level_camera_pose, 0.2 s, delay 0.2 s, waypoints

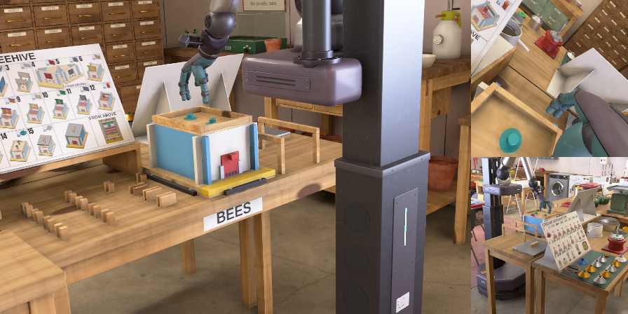R -127 295 1637, 1 100 1, -65 0 76, 75, tips 15 2 124, 24 91 126, 6 93 126, -10 40 66, -21 39 60. Base. Camera 501, -1 28 96, 100 5 0
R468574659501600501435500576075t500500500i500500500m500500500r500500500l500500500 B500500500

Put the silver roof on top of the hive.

R481579686501600501435500576055t500511500i500491500m500488500r500501499l501500499 B500501500
